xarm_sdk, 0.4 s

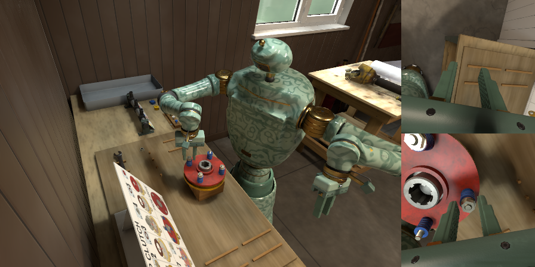R 486 -81 169, -1 0 -100, 75 -66 -1, 28. L 400 413 220, 30 15 -94, 91 -35 24, 32. Base. Camera 988 414 832, -60 -52 -61, -69 72 5
right.set_servo_cartesian([485.8, -81.1, 169.0, -179.6, 0.1, 48.9])
right.set_gripper_position(216)
left.set_servo_cartesian([399.9, 412.8, 220.0, 165.8, -14.1, 72.5])
left.set_gripper_position(246)
base.move(0.0, 0.0, 0.0)

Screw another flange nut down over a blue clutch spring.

right.set_servo_cartesian([485.3, -81.2, 168.5, -179.6, 0.2, 48.7])
right.set_gripper_position(54)
left.set_servo_cartesian([399.7, 412.8, 220.1, 165.8, -14.2, 72.5])
base.move(-0.1, 0.2, 0.0)
